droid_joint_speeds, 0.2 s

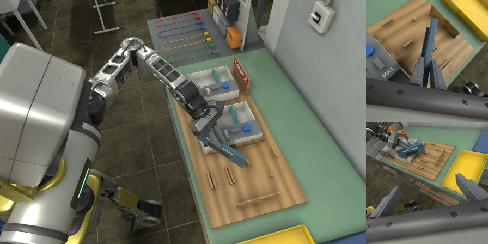R joints 27 64 13 132 -68 80 -3, 344 -195 1138, 38 76 -53, 86 -50 -9, 110. L joints 66 80 -68 126 -103 52 14, 441 246 961, 52 -36 -77, -56 -83 0, 13. Torso joints 390. Base. Camera 410 -185 1677, -12 57 -81, 99 10 -7

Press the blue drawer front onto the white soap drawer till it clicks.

[0.00, 0.00, 0.00, 0.00, 0.00, 0.00, 0.00, 0.00, -0.13, 0.61, 0.01, -0.11, 1.21, -0.27, -1.76, 1.00, 0.000, 0.000, 0.000, 0.00]
